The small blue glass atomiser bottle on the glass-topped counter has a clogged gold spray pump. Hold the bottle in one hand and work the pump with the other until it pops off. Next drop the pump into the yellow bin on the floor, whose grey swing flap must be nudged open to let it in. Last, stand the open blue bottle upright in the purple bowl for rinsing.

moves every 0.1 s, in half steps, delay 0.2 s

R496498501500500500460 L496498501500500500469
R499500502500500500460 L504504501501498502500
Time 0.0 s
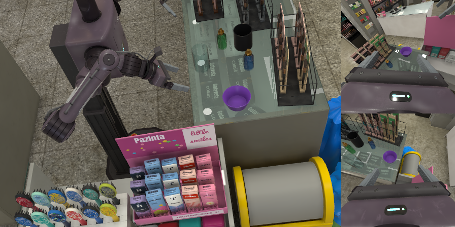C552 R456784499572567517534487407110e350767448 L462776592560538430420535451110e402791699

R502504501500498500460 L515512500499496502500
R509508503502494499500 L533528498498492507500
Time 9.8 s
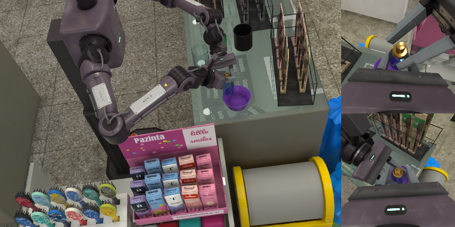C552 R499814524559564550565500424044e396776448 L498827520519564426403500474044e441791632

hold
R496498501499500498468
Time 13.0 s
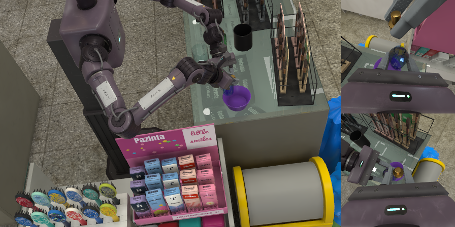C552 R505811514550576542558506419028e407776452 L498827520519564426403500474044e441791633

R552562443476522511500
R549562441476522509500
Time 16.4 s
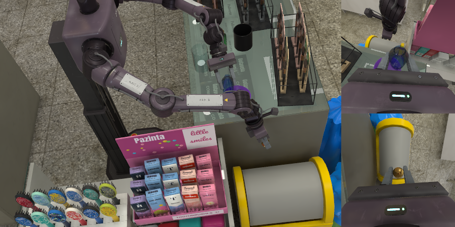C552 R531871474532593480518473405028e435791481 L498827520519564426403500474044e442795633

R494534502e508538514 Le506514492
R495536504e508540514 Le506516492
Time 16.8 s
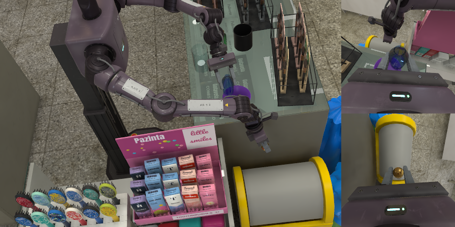C552 R531879474532593480518473405028e435798481 L498827520519564426403500474044e444799632

R496540501e508542514 Le505516490
R495540504e507542515 Le505516490
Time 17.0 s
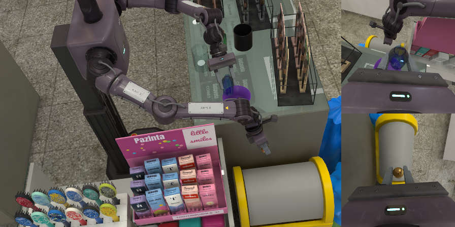C552 R531884475532593480518473405028e435803481 L498827520519564426403500474044e444801632

R495540504e507540515 Le505514490
R494538502e508538514 Le505514490
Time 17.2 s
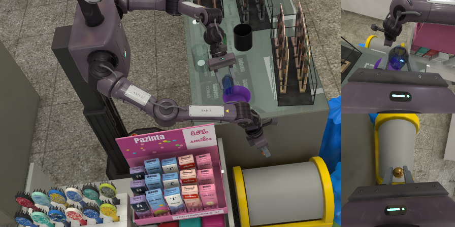C552 R531889474532593480518473405028e435808481 L498827520519564426403500474044e445803631

R496536501e508540514 Le505514488
R497536503e506542513 Le503514489
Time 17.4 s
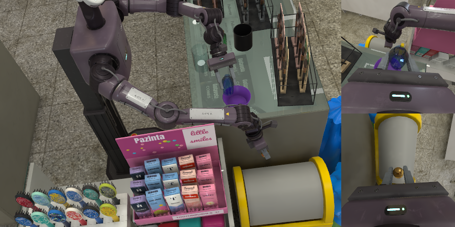C552 R531894475532593480518473405028e435812481 L498827520519564426403500474044e445805631

R495534504e506540513 Le503512489
R495530504e508534512 L497498503e503512489
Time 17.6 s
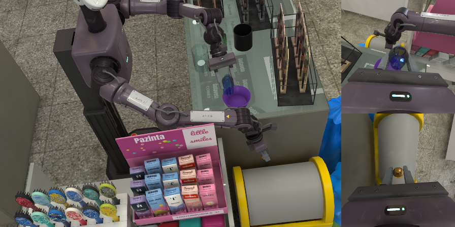C552 R531898474532593480518473405028e435817482 L498827520520564426403500474044e446807630

R494528502e507534510 Le503512489
R496526501e507534510 L497500503e501512489
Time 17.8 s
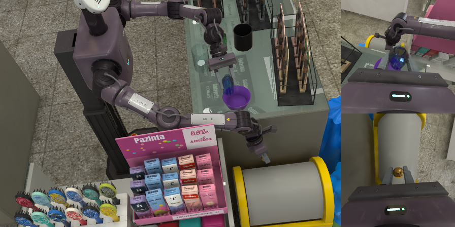C552 R531903475532593480518473405028e435821482 L498827520520564426403500474044e446809629

R496524501e507534510 Le501510489
R496520501e507528510 Le501508489
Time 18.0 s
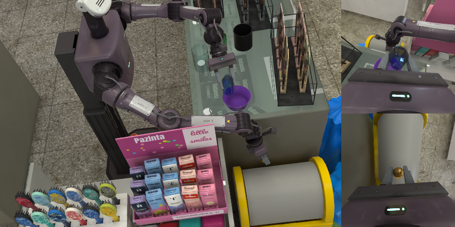C552 R531906475532593480518473405028e435825481 L498827520519564426403500474044e446810629

R494516502e507522510 Le501506489
R495512504e508514512
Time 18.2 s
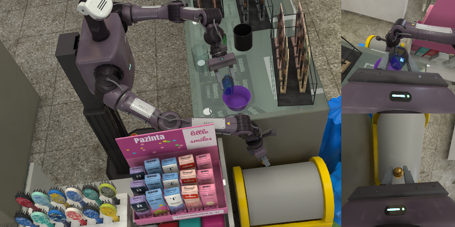C552 R531909474532593480518473405028e435828481 L498827520520564426403500474044e446812628

R495508504e505510511
R495504504e505508511
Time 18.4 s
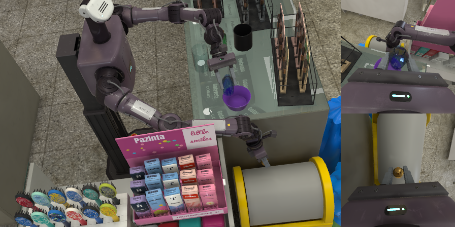C552 R531911474532593480518473405028e435831481 L498827520520564426403500474044e446813627

L497500503
hold
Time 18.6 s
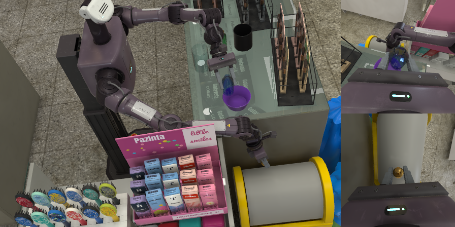C552 R531913475532592480518473405028e435832481 L498827520520564426403500474044e446813627

hold
R492506502502502499500
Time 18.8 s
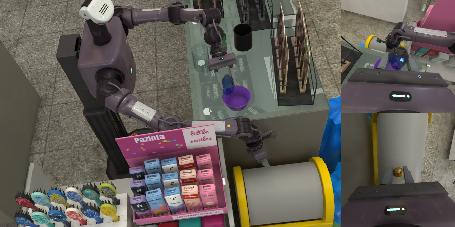C552 R531913475532593480518473405028e435832481 L498827520519564426403500474044e446813627

R490516503501506498500
R487530504503508495500
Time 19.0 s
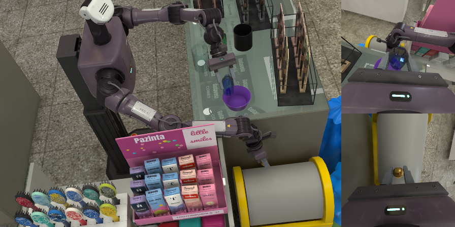C552 R531913475532593480518473405028e435832481 L498827520520564426403500474044e446813627

R487540504503510495500
R486546502503508495500
